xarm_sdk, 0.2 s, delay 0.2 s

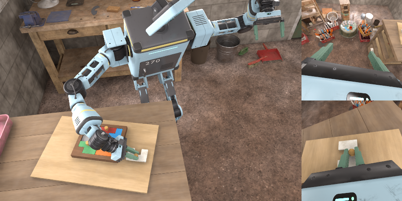R 618 -313 45, 25 69 -68, 94 -34 -1, 19. L 386 496 370, 75 -23 -62, -39 -91 -13, 110. Base. Camera 1222 -361 1078, -66 16 -74, 31 95 -6
right.set_servo_cartesian([618.4, -312.7, 45.0, -179.4, -47.4, 69.7])
right.set_gripper_position(143)
left.set_servo_cartesian([386.3, 495.6, 370.0, -168.1, -50.5, -32.2])
left.set_gripper_position(850)
base.move(0.0, 0.0, 0.0)

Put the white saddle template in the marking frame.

right.set_servo_cartesian([604.3, -325.0, 112.6, -180.1, -47.7, 64.4])
right.set_gripper_position(3)
left.set_servo_cartesian([385.9, 495.8, 370.0, -168.1, -50.5, -32.2])
base.move(0.0, -0.2, 0.0)
